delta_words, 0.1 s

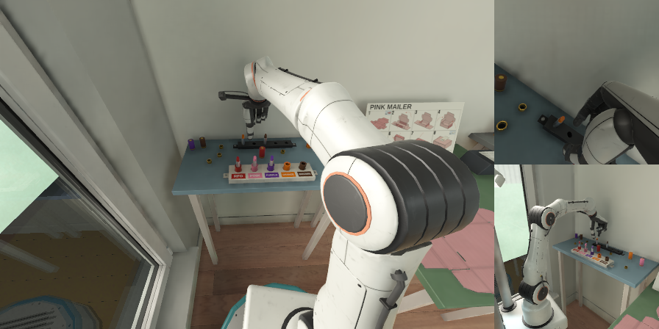R 10 404 652, 0 100 2, -5 -2 100, 21, tips 21 37 177, 21 97 178, 9 62 105, -14 57 94, -31 55 85. Base. Camera 515, 0 67 74, 100 0 0

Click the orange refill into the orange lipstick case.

R left 21 down 11 away 32 tipaway 1 open 1t500499500i500500500m500500500r500501499l501500500 B500500500
